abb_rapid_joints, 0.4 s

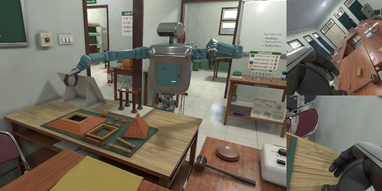R joints 83 69 -76 53 58 -52 43, 552 -702 217, 8 -9 -99, 66 -74 12, 29, tips 15 25 124, 21 69 125, 4 68 125. L joints 119 72 -94 125 48 -62 64, 547 296 427, 50 0 -86, -86 0 -50, 34, tips 15 -22 125, 21 -71 126, 4 -71 125. Torso joints 304. Base. Camera 1829 141 592, -93 -20 -30, -22 98 2
T_ROB_R: MoveAbsJ [82.5,68.9,-75.8,53.1,57.6,-51.5,42.5], vmax, fine, tool0;
T_ROB_R: g_MoveTo 28.6;
T_ROB_R: Set_thumb [15.1,25.0,123.9];
T_ROB_R: Set_index [20.7,68.7,125.1];
T_ROB_R: Set_middle [4.1,68.5,125.2];
T_ROB_L: MoveAbsJ [119.5,71.9,-93.8,125.3,48.2,-62.4,64.4], vmax, fine, tool0;
T_ROB_L: g_MoveTo 33.7;
T_ROB_L: Set_thumb [15.3,-22.4,124.5];
T_ROB_L: Set_index [20.9,-71.2,125.5];
T_ROB_L: Set_middle [3.7,-71.1,125.3];
Set_torso [304.1];
Set_base [0.0,0.0,0.0];

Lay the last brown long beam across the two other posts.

T_ROB_R: MoveAbsJ [82.6,68.9,-75.9,53.3,57.4,-51.7,42.7], vmax, fine, tool0;
T_ROB_R: g_MoveTo 28.8;
T_ROB_R: Set_thumb [15.3,25.4,123.9];
T_ROB_R: Set_index [20.7,68.3,125.0];
T_ROB_L: MoveAbsJ [119.4,72.1,-93.8,125.2,48.2,-62.2,64.4], vmax, fine, tool0;
T_ROB_L: g_MoveTo 34.0;
T_ROB_L: Set_thumb [15.6,-22.1,124.5];
T_ROB_L: Set_index [20.9,-71.3,125.5];
T_ROB_L: Set_middle [3.7,-71.1,125.2];
Set_base [30.3,-22.9,11.7];
